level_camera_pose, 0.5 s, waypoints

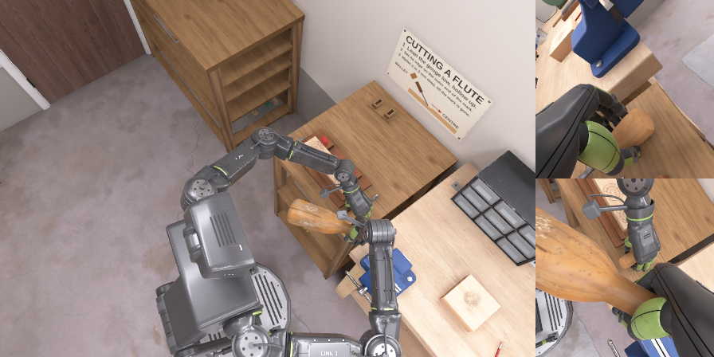R 230 1207 338, -32 90 -29, 34 39 85, 0, tips 15 47 121, 22 49 125, 5 43 122, -13 47 122, -27 47 109. L 292 1395 485, 5 100 2, -56 1 83, 32, tips 16 -23 124, 21 -71 125, 4 -70 125, -12 -65 122, -28 -66 110. Base. Camera 2278, -2 91 42, 100 2 0
R558802335468590471534539585000t500500500i500500500m500500500r500500500l500500500 L573849371505600502444501583032t500500500i500500500m500500500r500500500l500500500 B500500500

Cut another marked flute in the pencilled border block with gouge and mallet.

R564800335469590469531540586000t508534479i495464476m501493496l501499500 L568831371505600502444501583017t502464486i499522493m500512495r500505498
